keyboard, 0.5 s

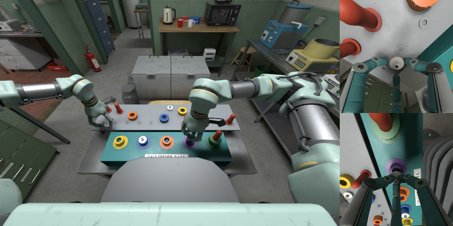R 100 452 248, 0 100 0, -65 -1 -76, 8, tips 0 -12 146, 10 6 146, -11 6 146. L -357 517 366, 0 100 -1, 94 0 -35, 47, tips 0 31 147, 28 -16 147, -27 -16 147. Base. Head 0 50. Camera 619, 0 77 64, 100 0 0

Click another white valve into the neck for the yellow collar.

R> w1 x8 L> f4 q2 x18 thumb 0 -8 0 index -6 3 0 middle 7 5 0
